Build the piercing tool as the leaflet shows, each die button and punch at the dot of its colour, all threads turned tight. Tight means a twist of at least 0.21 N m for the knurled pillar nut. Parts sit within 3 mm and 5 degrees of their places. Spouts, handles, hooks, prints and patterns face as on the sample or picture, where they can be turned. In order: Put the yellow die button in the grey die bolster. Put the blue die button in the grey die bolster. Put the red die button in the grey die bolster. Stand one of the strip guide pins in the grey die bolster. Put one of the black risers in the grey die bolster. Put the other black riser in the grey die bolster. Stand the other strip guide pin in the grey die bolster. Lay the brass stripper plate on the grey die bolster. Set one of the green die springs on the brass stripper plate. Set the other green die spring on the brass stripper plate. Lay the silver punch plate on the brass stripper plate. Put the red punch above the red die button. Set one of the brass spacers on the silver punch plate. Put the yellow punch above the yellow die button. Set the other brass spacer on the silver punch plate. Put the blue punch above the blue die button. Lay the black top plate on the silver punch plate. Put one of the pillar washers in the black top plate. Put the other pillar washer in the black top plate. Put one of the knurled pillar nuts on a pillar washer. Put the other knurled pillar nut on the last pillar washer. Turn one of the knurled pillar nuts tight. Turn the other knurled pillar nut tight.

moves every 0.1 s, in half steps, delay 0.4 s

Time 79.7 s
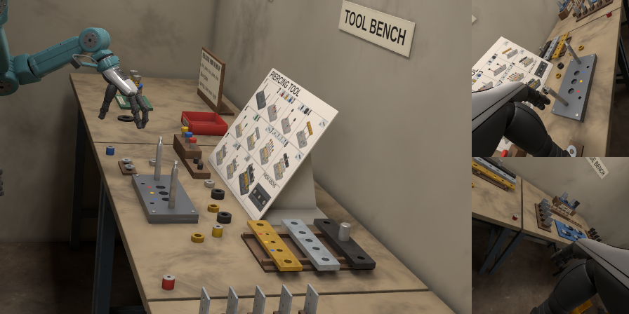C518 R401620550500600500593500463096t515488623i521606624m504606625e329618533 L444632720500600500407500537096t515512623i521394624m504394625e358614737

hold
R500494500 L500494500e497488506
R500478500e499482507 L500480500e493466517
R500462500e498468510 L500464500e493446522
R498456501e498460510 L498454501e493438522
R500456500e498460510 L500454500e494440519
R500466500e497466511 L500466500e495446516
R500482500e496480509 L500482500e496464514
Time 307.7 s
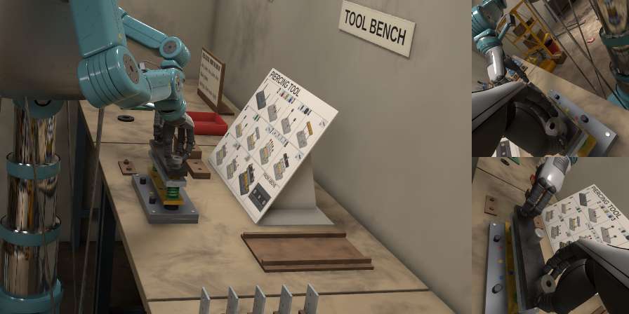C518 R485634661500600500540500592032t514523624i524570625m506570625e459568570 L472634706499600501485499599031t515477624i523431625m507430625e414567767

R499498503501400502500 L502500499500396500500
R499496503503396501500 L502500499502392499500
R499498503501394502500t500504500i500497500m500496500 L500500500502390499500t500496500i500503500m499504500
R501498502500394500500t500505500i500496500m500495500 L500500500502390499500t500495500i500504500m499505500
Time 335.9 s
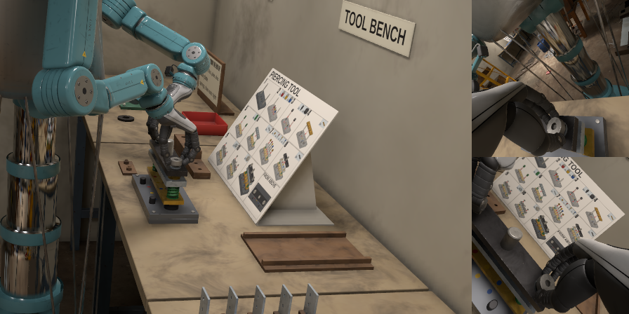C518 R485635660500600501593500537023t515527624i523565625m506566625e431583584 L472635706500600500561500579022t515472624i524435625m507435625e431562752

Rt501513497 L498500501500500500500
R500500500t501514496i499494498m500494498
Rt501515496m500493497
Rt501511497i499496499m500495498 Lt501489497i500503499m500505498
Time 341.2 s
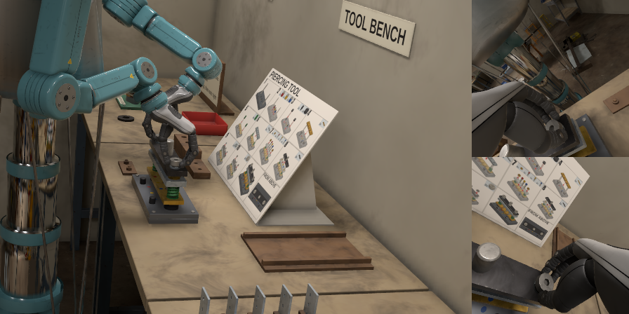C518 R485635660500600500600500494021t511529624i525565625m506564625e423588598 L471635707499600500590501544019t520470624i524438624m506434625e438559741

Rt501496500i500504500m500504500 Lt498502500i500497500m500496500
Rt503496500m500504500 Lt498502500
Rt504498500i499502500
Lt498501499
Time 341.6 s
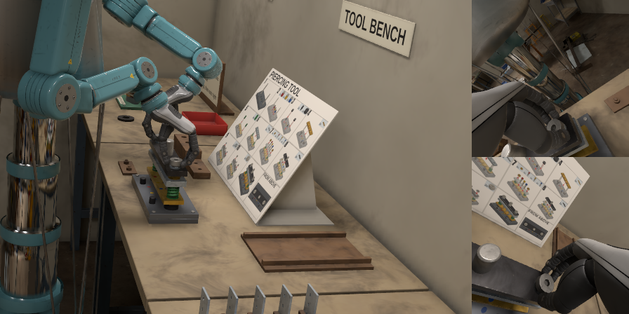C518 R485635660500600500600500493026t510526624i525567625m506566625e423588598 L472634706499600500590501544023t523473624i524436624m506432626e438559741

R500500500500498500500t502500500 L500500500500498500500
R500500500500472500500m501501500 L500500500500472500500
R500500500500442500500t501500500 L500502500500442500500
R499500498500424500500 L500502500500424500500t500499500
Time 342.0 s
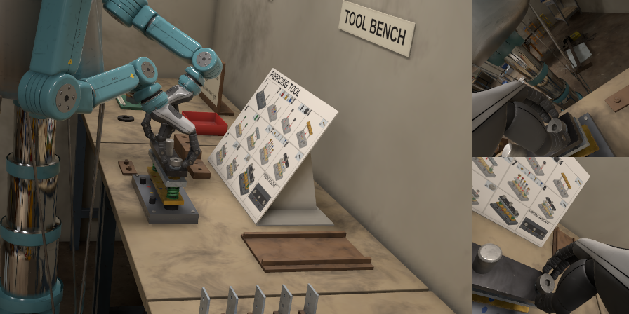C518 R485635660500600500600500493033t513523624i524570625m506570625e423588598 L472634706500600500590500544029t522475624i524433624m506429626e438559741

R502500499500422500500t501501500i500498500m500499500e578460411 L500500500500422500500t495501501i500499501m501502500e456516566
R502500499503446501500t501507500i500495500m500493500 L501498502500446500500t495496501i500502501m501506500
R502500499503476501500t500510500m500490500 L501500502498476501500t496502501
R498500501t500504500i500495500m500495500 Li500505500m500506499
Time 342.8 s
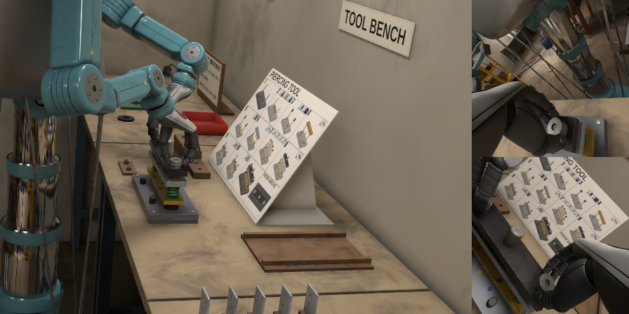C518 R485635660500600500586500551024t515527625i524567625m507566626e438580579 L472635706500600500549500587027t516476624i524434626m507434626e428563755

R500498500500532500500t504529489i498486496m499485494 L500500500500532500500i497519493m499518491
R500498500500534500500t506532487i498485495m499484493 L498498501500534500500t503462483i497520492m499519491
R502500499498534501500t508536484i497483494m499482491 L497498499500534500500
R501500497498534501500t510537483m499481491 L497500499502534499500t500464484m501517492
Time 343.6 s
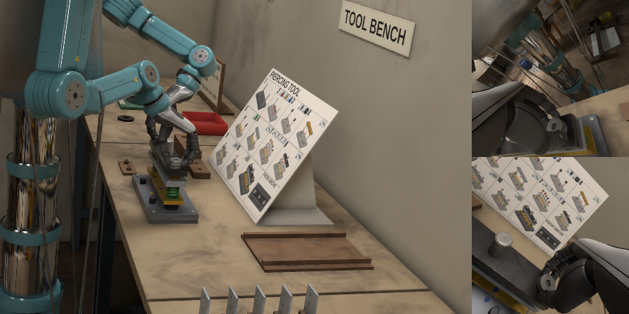C518 R485635661499600500598500519020t510529623i524563625m506565625e429585589 L472635706500600499576501565019t520471624i525437625m504438624e434561748

Rt513531487i497486495 L500498500500510500500t493472489i497513496
Ri497487495m500484492
Rt514530488m500484493 L501500497t493472489
Rt514529488
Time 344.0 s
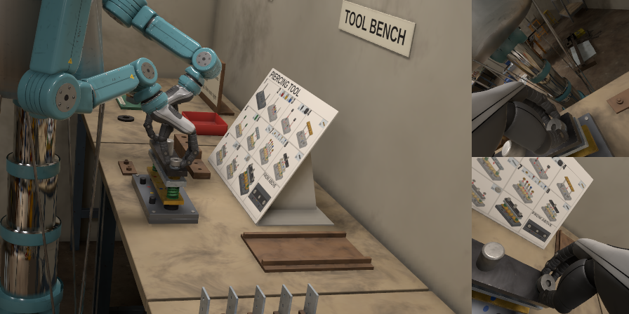C518 R485635661500600501600500496020t509529623i524563625m505565625e423587597 L472635706499600500588501547019t521471624i525439625m506437625e438559742

Lt492473490
Rt511525491i497488496m500486494 Lt493477492i497511496m501512495
Rt505511498i499495499m500494498 Lt496490497i499504498m501505498
Rt499500500i500501500m499500500 Lt501500500i501500500m500499500
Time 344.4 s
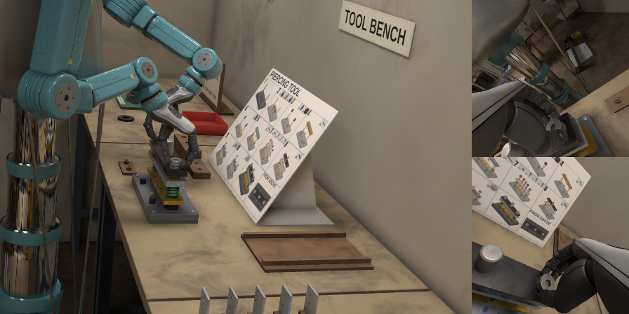C518 R485635660500600500600500494020t511529624i525564625m506565625e423588598 L472635706499600500589501545018t520471624i525438625m505437625e438559741

Rt500499500m499501500 Lt500501500i501499500
Rt500499500i500502500m500502500 Lt499501500i500499500m499499500
R500500500t500498500i500501500m500502500 Lt498502500i499498500m500498500
Rt500496500i500504500m500504500 Lt498504500i499495500m500495500
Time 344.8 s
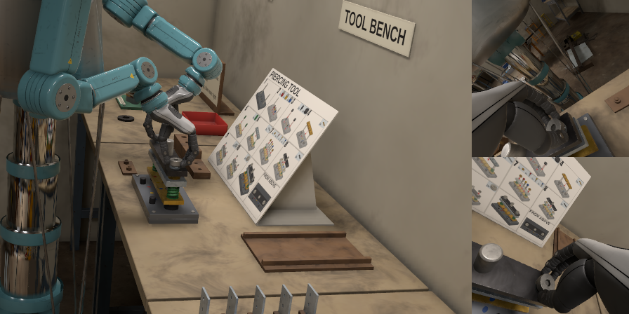C518 R485635660500600500600500494022t511528624i525564625m507566625e423588598 L472635706499600500589501545020t521472624i524437625m505436625e438559741

Rt502495500i499505500m500503500 Lt496505500i499492500m501494500
Rt503497500i499504500 Lt495504500i499494500m501496500
Rt503499500i499501500 Lt496501500i500498500
Rt502500500
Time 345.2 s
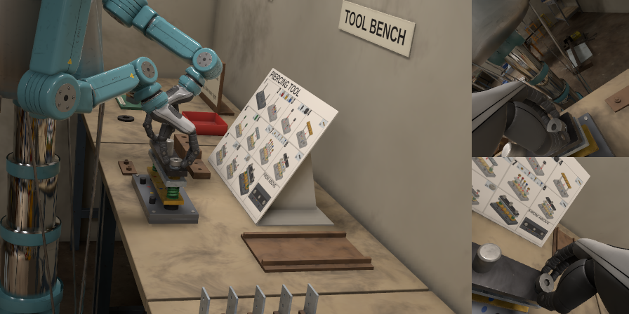C518 R485635660500600500600500494027t511526624i525567625m506568626e423588598 L472635706500600500590501545025t521475624i525435625m505434625e438559741

Rt502500500 Lt499499500m501500500
R500500500500498500500 L500500500500498500500
R500500500500474500500 L500500500500474500500
R500500500500442500500 L500500500500442500500
R500500500500424500500 L498500501500424500500e460518569
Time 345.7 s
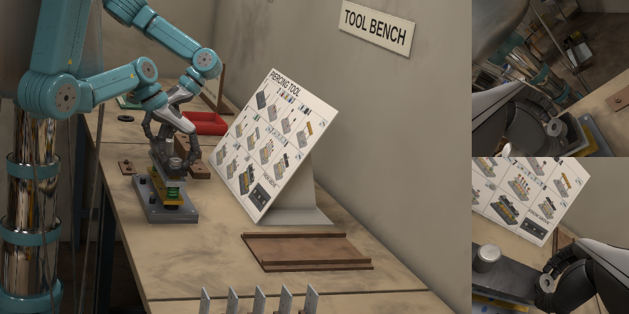C518 R485635660500600500600500494033t514522624i524571625m506571626e423588598 L472635706500600500590501544034t516478624i524429625m506429625e438559740

R500500500502422499500t500501500i500499500m501498500 L500500500500422500500t499499500i500501500m500502500
R500500500502446499500t500507500i500493500m501495500 L500500500500446500500t499493500i500507500m500505500
R500500500501476502500t500510500i500490500m500495500 L501500502500476500500t500490500m500505500
R500500500501494502500t500504500i500495500m500494500 Lt500499500m500505500
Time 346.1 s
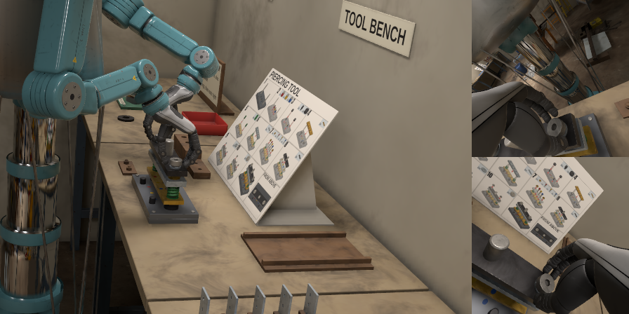C518 R485635660500600499598500521033t515522624i524571625m506571626e427586591 L472635706500600500574500567033t516478624i524429625m507429625e435560745

Rt500502499m500497499 L499500498498502501500t500502500i499500500m500505500
R501500497500512500500t502518494i498491497m499491496 L497500499500512500500t501487497i499506499m500506498
R499500498500522500500t504533487i497484494m499485493 L500500500500522500500t503470490i498513496m499511495
R500500500500530500500t505539482i497480492m499481491e473516526 L501500502500530500500t504464486i498516494m499513493
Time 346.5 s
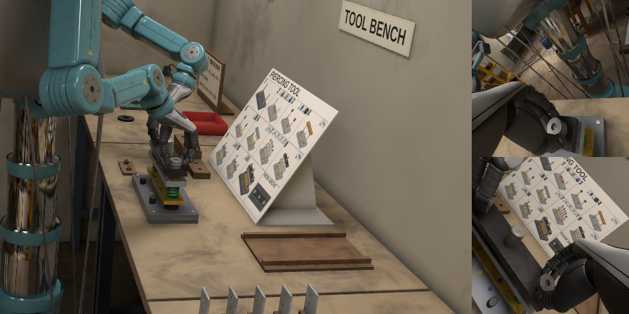C518 R485635660500600500586500551024t515527625i524566626m507567626e437580580 L472635706500600500549500587025t515474625i524434626m507433626e428563755

R502500499500532500500 L500500500500532500500t503471489i498513495m499512494
R501498497500534500500t509538483i496480493m499480491 L497500499500534500500t503467486i497516494m500515493
R501498497499534498500i496481493 L497498499500534500500t502464484i497519493m500516493
R500498500499534498500t511537483 L497498499500534500500t501461482i497521492m500517492
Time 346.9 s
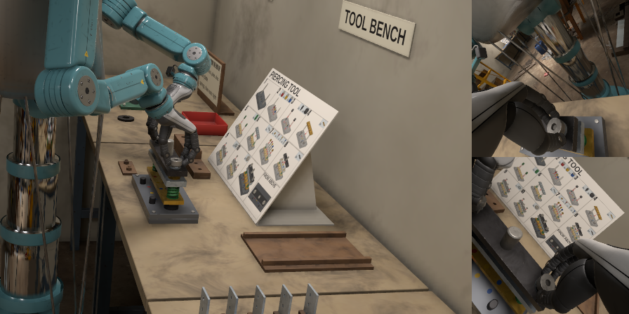C518 R485635660500600500591500542021t513529624i524565625m506565625e435582581 L472635706500600500558500582021t515472624i524436625m506436625e430563753

R500498500500534500500t511535485i496482494m498483492 L496500502500534500500i497520492
R500500500500534500500t512533486i496484494m498484493 L496500502501534502500t497463483i496519493m499515493
R500500500498532501500t512531488i496485495m499485494 L496498502501534502500t496465485m499514494
R501500497498522501500t513529489i497486495m500486494 L496498502500524500500t495466486i497518494m500513494
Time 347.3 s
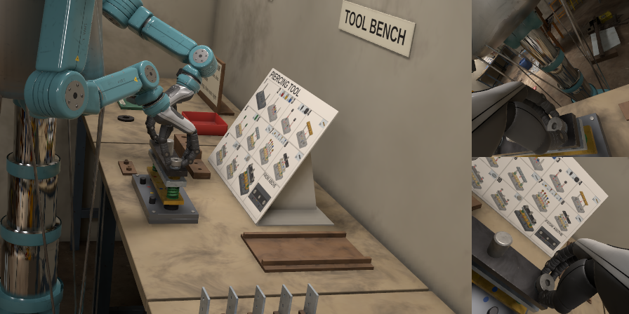C518 R485635660500600500598500519020t510529623i525563625m507564625e429585588 L472635706500600499576500566020t520471624i524436625m506437625e434561747

Rt513528489i496487495 Lt494467487i498518494
Rt513527490i496488495m499487494 Lt493469487m501511495
R499500498t513526491i496488496 Lt493470488i498517494
R499500498500502500500t511523493i497489497m499489496 Lt494474491i499514496m500509496
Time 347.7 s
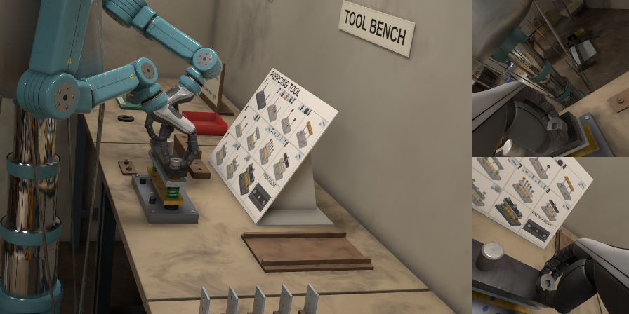C518 R485635661500600500600500496020t510529623i525562625m506565625e423587597 L472635706500600499588501547019t521471624i523436625m504438625e438559741

Rt504510498i499495499m500495499 Lt496489497i499506498m500504498
Rt499500500i501500500m501500500 Lt500501500i499500500m501500500
Rt499499500i500501500m501501500 Li499499500m500499500
Rt499499500i500502500m500502500 Lt500501500i500498500m500498500
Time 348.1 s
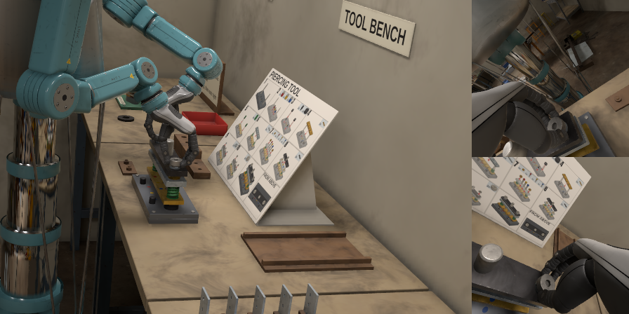C518 R485635660500600500600500495021t512529624i524563625m506565625e422588598 L472635706500600499589500545020t520471624i523436625m505438625e438559741

Rt500498499i500502499 Lt499501500i500498500m500498500
Rt500496499i500504499m500504499 Lt499504500i500495500m500496500
Rt502491500i500510500m500509500 Lt496509500i500491500m501489500
Rt503493501i499510500m500507500 Lt496508500
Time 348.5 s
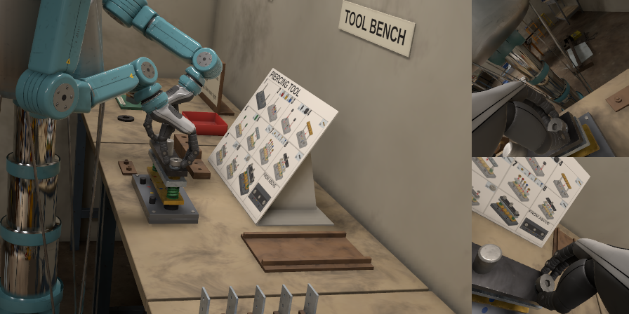C518 R485635660500600500600500494025t511526624i525565626m507567626e422588599 L472635706500600499589501545024t521474625i523434626m505436625e438559741

Rt503496501i499506500 Lt496504500i501496500m501494500
Ri499501500
Rt502500500
Rt501500500 Lt499499500
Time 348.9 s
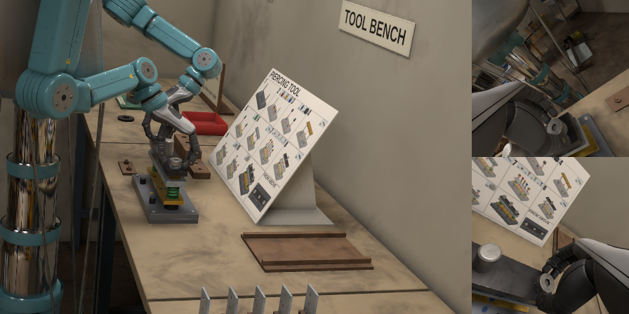C518 R485635660500600500600500494037t512521624i525572625m507573625e422588599 L472634706500600499590501544037t519480625i523427626m505428625e438559741

hold
R500498500
hold
R500496500 L500496500
R500480500 L500478500
R502456499t500499500i500501500m500502500e506500499 L501456502t500501500i500499500m500499500
R502438492t500493500i500507500m500507500e511500494 L498440510t500507500i500493500m500494500e503476544
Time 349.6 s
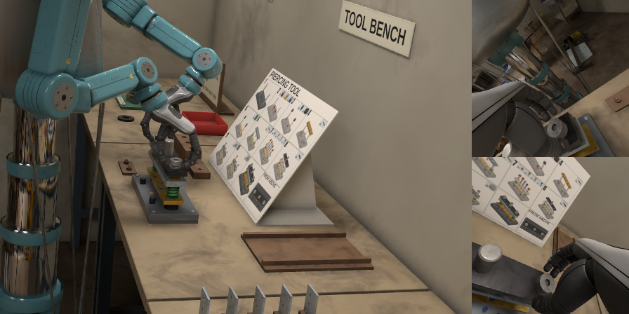C518 R485635660500600500600500494042t515518624i524575625m507575626e422588599 L472634706500600499590501544042t516482625i524425626m506425625e438559741

R505432479t500491500i500509500m500509500 L495432521t500509500i500491500m500491500
R512432458 L488432542
R517438439 L483438561
R516452441 L484450559
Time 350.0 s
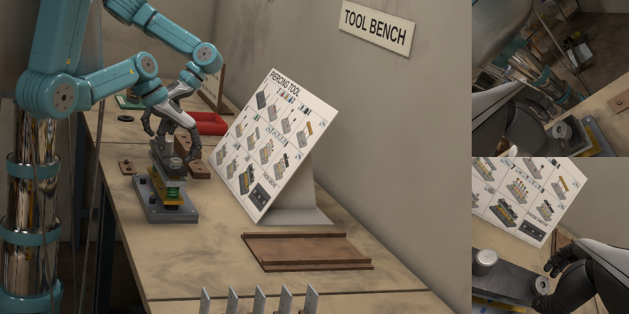C518 R485630660500600500600500494042t515518624i524575625m507575626e422588599 L472630706500600499590500544042t516482625i524425626m506425625e438558744

R511466456 L487466543
R507482476 L494482523
R502494492
L501500502
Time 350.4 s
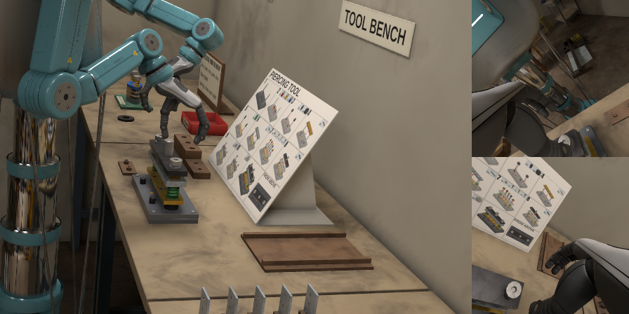C518 R488616652500600501600500494059t515510624i524584625m507584626e424586593 L469616714500600500590500545059t515490625i524416626m506416625e435552758

R500500500
hold
hold
hold
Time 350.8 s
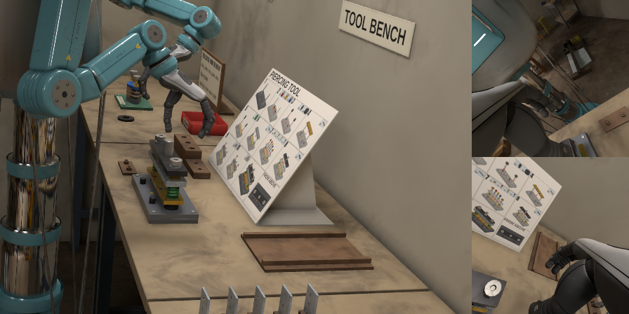C518 R490611646500600501600500494060t515509624i524584625m507584626e425585589 L468611720500600499590500544059t515490625i524416626m506416625e433550763

hold
hold
hold
hold
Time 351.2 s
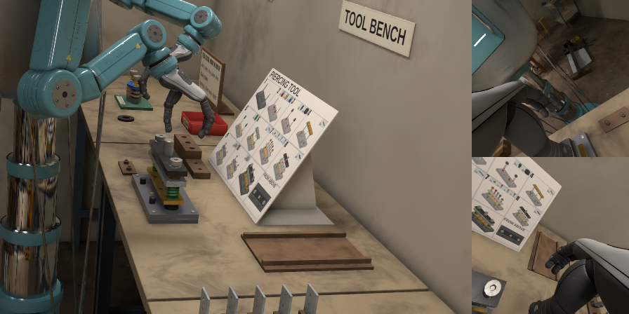C518 R489611646500600500600500494060t515509624i524584625m507584626e425585589 L468611720500600499590500544059t515490625i524416626m506416625e433550763

hold
hold
hold
hold
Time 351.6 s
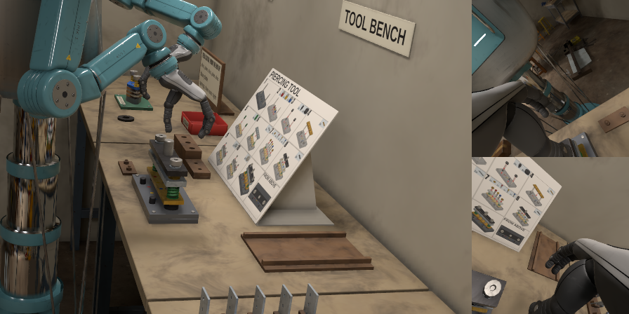C518 R490611646500600500600500494060t515509624i524584625m507584626e425585589 L468611720500600499590500544059t515490625i524416626m506416625e433550763

done
